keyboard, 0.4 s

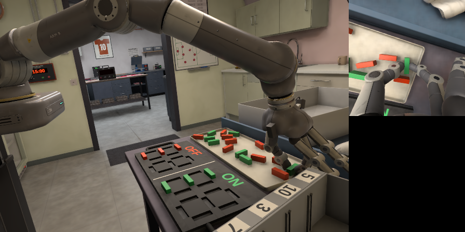R 282 307 552, 21 97 11, 57 -3 -82, 10, tips 0 -18 176, 30 120 161, 0 15 178, -30 122 159. Camera 337, -3 24 97, 99 11 0

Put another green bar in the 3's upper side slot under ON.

> r10 x10 thumb 0 1 1 index 0 -5 4 middle 0 -1 0 ring 0 -9 7
